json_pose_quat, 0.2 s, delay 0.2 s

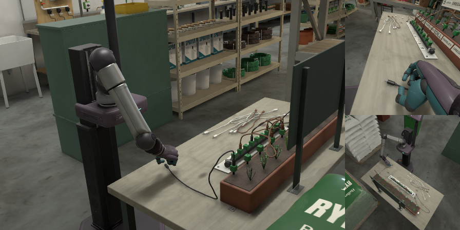R 424 -20 48, -38 20 -90, 45 89 0, 6, tips 18 32 107, 18 62 108, 6 43 74, -10 40 66, -21 39 60. Base. Camera 1399 -1027 845, -62 68 -38, 75 66 -6
{"arm": {"position": [0.424, -0.020, 0.048], "rotation": [0.214, -0.226, -0.949, -0.052], "gripper": 0.006, "thumb": [0.018, 0.032, 0.107], "index": [0.018, 0.062, 0.108], "middle": [0.006, 0.043, 0.074], "ring": [-0.010, 0.040, 0.066], "little": [-0.021, 0.039, 0.060]}, "base": [0.000, 0.000, 0.000]}

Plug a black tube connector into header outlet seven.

{"arm": {"position": [0.412, -0.007, 0.034], "rotation": [0.214, -0.221, -0.950, -0.051], "thumb": [0.018, 0.031, 0.107], "middle": [0.007, 0.044, 0.073], "little": [-0.021, 0.040, 0.059]}}
